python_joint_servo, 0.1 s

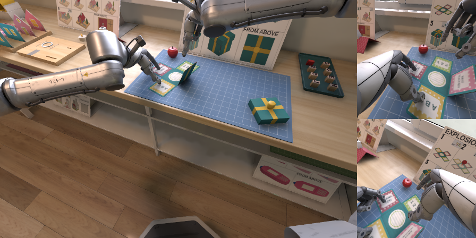R joints 100 57 -91 111 65 -61 103, 707 -82 105, 4 28 -96, 98 -19 -2, 45, tips 12 8 133, 16 93 134, 7 47 80, -11 43 72. L joints 66 50 -64 117 43 -59 104, 668 20 23, 2 -58 -82, -100 -5 2, 46, tips 12 -8 133, 16 -94 134, 7 -47 80, -11 -43 71. Torso joints 504. Base. Head -5 51. Camera 132 -7 397, 63 -6 -77, -9 -100 0
right.servo_j([1.746, 0.987, -1.585, 1.941, 1.140, -1.066, 1.798])
right.gripper.move(0.045)
right.move_thumb(0.012, 0.008, 0.133)
right.move_index(0.016, 0.093, 0.134)
right.move_middle(0.007, 0.047, 0.080)
right.move_ring(-0.011, 0.043, 0.072)
left.servo_j([1.145, 0.876, -1.124, 2.047, 0.752, -1.026, 1.807])
left.gripper.move(0.046)
left.move_thumb(0.012, -0.008, 0.133)
left.move_index(0.016, -0.094, 0.134)
left.move_middle(0.007, -0.047, 0.080)
left.move_ring(-0.011, -0.043, 0.071)
torso.move(0.504)
base.move(0.000, 0.000, 0.000)
head.move(-0.093, 0.882)

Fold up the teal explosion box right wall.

right.servo_j([1.705, 1.030, -1.566, 1.892, 1.213, -0.917, 1.543])
right.gripper.move(0.046)
left.servo_j([1.144, 0.876, -1.125, 2.047, 0.751, -1.026, 1.807])
left.move_index(0.016, -0.093, 0.134)
left.move_middle(0.007, -0.047, 0.081)
